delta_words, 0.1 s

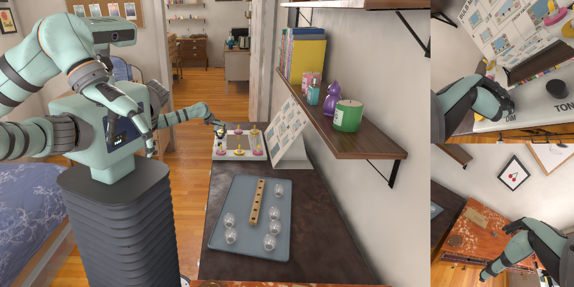R -157 220 460, 0 100 0, 88 0 -48, 81, tips 13 -10 103, 18 89 104, 3 90 105. L 17 669 1493, 6 100 0, -93 6 -37, 14, tips 13 -23 104, 20 -49 105, 3 -51 105. Base. Camera 713, -1 43 90, 100 2 0

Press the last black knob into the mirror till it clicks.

R right 2 up 1 away 2 tipaway 0 L down 9 away 1 tipaway 0 close 13t504472488i497518491m500510496 B500500500
